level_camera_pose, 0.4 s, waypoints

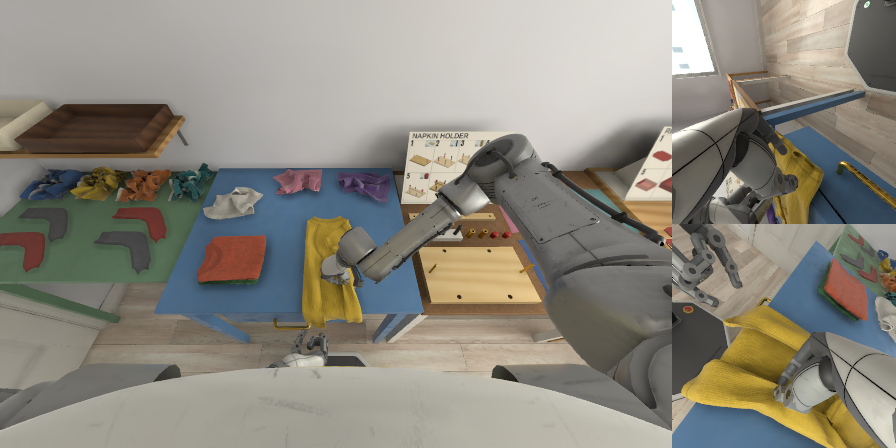R 19 723 283, 34 94 0, -94 34 8, 0, tips 17 42 133, 18 58 134, 7 48 68, -11 46 60. L -68 724 119, 0 57 82, -97 -21 15, 20, tips 14 -25 135, 16 -76 136, 7 -47 80, -11 -43 72. Base. Head 0 54. Camera 1529, 0 81 59, 100 0 0
R505681321534594500406534508000t500500500i500500500m500500500r500500500 L483681280500557582403479515020t500500500i500500500m500500500r500500500 B500500500 E500500

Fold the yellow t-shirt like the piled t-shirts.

R504681321532595500406532508000t500505498i501497499m500499505r500498505
